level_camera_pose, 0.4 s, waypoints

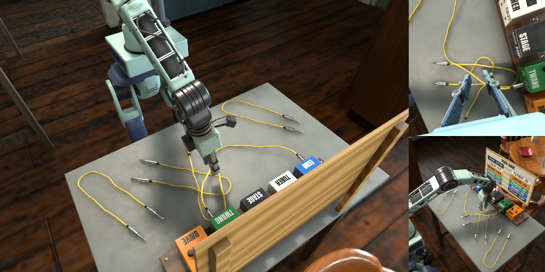R 4 671 483, 15 99 8, 49 0 -87, 34. Base. Camera 769, -2 75 66, 100 2 0
R501668371515599508549500413034 B500500500

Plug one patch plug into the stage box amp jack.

R502668382508598516587500451034
